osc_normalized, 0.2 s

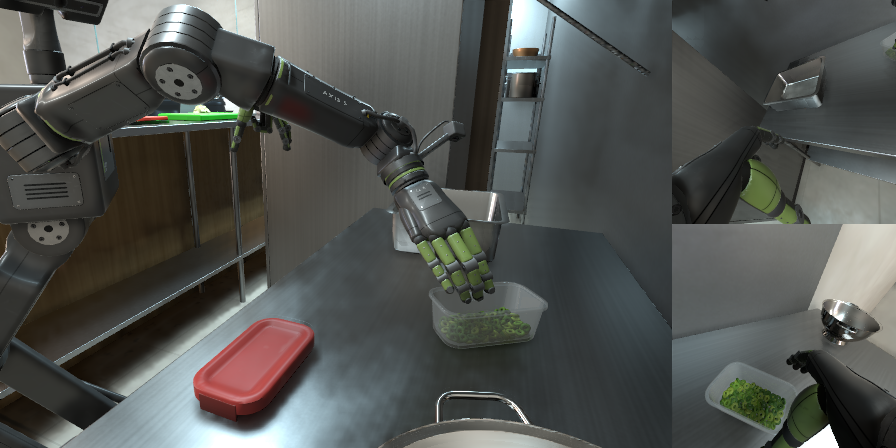R 601 -560 1006, 37 -7 -93, -19 -98 0, 96, tips 15 -19 119, 21 113 120, 4 113 122, -13 114 118, -28 111 98. L 419 -83 1140, 0 0 -100, -100 0 0, 96, tips 15 12 123, 23 -106 124, 6 -106 125, -10 -40 67, -21 -39 60. Camera 234 -978 1235, 36 88 -30, 93 -38 1

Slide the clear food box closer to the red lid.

[-0.005, 0.003, 0.005, 0.000, 0.000, 0.000, -1.00, 0.000, 0.000, 0.000, 0.000, 0.000, 0.000, 0.000, 0.000, 0.000, 0.000, 0.000, 0.000, 0.000, 0.000, 0.000, 0.000, 0.000, 0.000, 0.000, 0.000, 0.000, -1.00, 0.000, 0.000, 0.000, 0.000, 0.000, 0.000, 0.000, 0.000, 0.000, 0.000, 0.000, 0.000, 0.000, 0.000, 0.000]
